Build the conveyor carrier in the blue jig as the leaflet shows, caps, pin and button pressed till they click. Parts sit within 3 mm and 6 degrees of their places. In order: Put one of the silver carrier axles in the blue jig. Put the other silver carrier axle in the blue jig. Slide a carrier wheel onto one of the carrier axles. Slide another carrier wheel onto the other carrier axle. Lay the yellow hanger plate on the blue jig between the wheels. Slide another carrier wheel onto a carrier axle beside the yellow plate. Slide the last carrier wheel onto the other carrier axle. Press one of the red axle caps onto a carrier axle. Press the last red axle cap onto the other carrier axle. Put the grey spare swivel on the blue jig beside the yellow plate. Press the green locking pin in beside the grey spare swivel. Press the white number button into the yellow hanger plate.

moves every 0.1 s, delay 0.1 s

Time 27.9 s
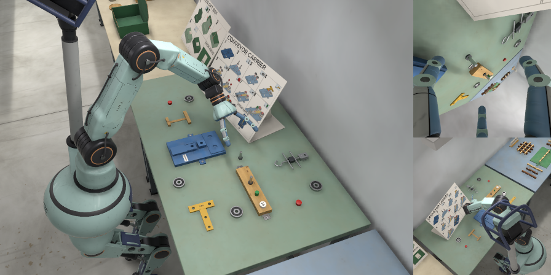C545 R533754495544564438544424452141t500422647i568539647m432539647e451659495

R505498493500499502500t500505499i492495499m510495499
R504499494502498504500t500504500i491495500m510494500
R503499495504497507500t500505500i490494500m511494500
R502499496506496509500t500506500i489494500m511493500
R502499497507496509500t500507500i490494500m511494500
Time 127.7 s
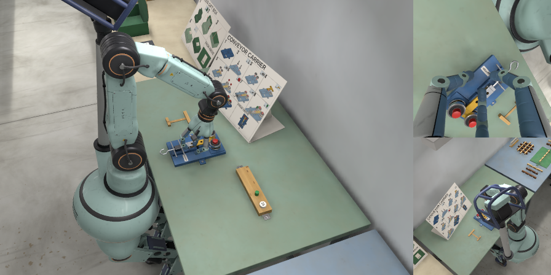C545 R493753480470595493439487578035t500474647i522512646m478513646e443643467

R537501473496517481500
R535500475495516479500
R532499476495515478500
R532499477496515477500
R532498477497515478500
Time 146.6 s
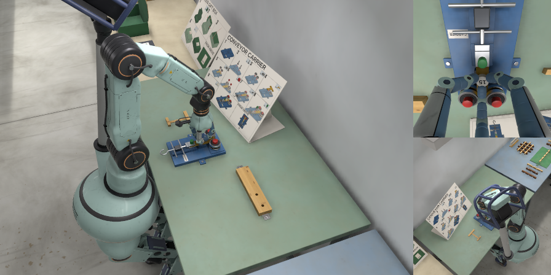C545 R499764502500600500517500598016t500484645i514508645m486508645e446643466

Rt500498500i502501500m498501500
Rt500496500i503502500m497502500
Rt500489500i509505500m490506500
R500500500t500483500i513508500m486509500
R500495500t500488500i510506500m485509500
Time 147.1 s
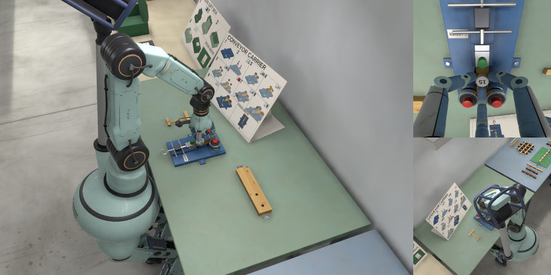C545 R499764502500600500517500598031t500476646i521512646m480511646e446643466

R500488500t500495500i506503500m489507500
R499477499501500498500t500500501m497501501
R498468499503500496500m502499501
R497467498507500492500
R496470497510500489500i500500501
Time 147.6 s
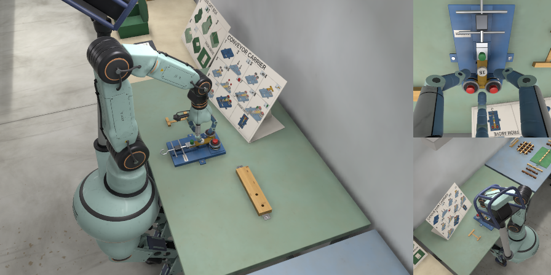C545 R498753502505600504517495598051t500467647i529516646m470518647e438643460

R495473496511500488500
R495474497510500489500
R496479498507500493500
R497485498503500496500
R499492499
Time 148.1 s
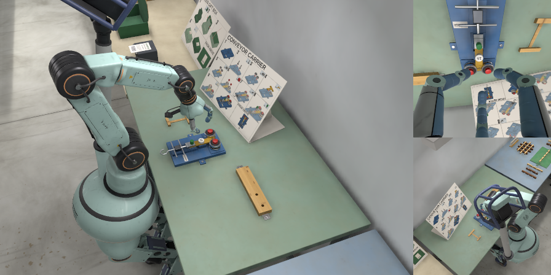C545 R496739501523595520515476596050t500467647i529516647m471517647e414646448

hold
hold
hold
hold
hold
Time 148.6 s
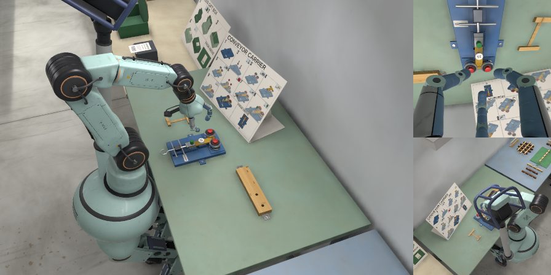C545 R496738501524595521515476596050t500467647i529516647m471517647e412647447

hold
hold
hold
hold
hold
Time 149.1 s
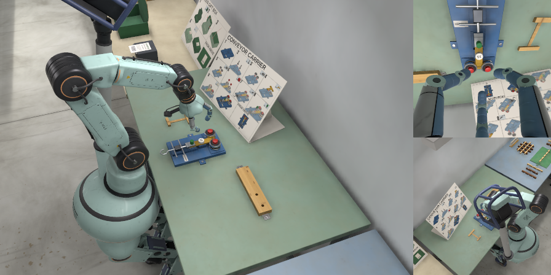C545 R496738501523595520515476596050t500467647i529516647m471517647e412647447

done
